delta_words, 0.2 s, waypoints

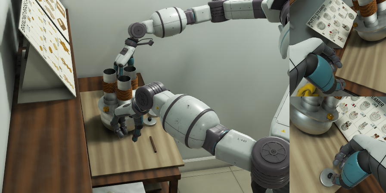R -96 1077 1944, 1 100 -1, -69 0 -73, 23, tips 21 37 153, 34 80 154, 9 80 155. L -55 969 1320, 0 100 0, 81 0 -59, 33, tips 22 -31 153, 34 -84 155, 9 -84 154. Base. Camera 1174, 0 52 85, 100 -1 0

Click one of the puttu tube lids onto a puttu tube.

R down 21 tipaway 0 close 1t500499500i500500500m500500500 L up 1 tipaway 0 close 1t500500500i500499500m500500500 B500500500
